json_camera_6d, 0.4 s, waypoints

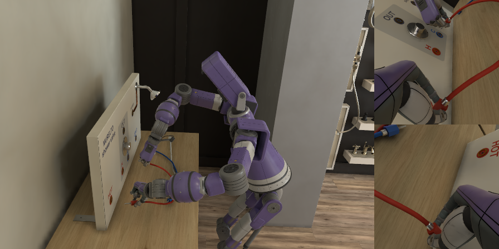R -216 202 1707, -27 53 80, -39 70 -60, 5, tips 14 34 124, 15 62 125, 7 45 62, -11 43 55. L -226 339 1407, -52 76 39, 33 60 -73, 5, tips 16 -33 124, 15 -61 125, 7 -45 62, -11 -43 56. Base. Camera 1875, 3 -91 -42
{"right": {"position": [-0.216, 0.202, 1.707], "rotation": [0.881, 0.472, -0.018, -0.389, 0.702, -0.597], "gripper": 0.005, "thumb": [0.014, 0.034, 0.124], "index": [0.015, 0.062, 0.125], "middle": [0.007, 0.045, 0.062], "ring": [-0.011, 0.043, 0.055]}, "left": {"position": [-0.226, 0.339, 1.407], "rotation": [0.788, 0.244, 0.565, 0.333, 0.603, -0.725], "gripper": 0.005, "thumb": [0.016, -0.033, 0.124], "index": [0.015, -0.061, 0.125], "middle": [0.007, -0.045, 0.062], "ring": [-0.011, -0.043, 0.056]}, "base": [0.000, 0.000, 0.000]}

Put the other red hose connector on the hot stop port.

{"right": {"position": [-0.236, 0.238, 1.671], "rotation": [0.905, 0.356, 0.231, -0.132, 0.754, -0.644], "gripper": 0.000, "thumb": [0.020, 0.072, 0.104], "index": [0.024, 0.025, 0.105], "middle": [0.006, 0.045, 0.063], "ring": [-0.011, 0.043, 0.055]}, "left": {"position": [-0.245, 0.344, 1.438], "rotation": [0.882, 0.331, 0.337, 0.056, 0.636, -0.770], "gripper": 0.000, "thumb": [0.017, -0.050, 0.118], "index": [0.018, -0.044, 0.119], "middle": [0.007, -0.046, 0.061], "ring": [-0.011, -0.044, 0.055]}, "base": [0.000, 0.000, 0.000]}
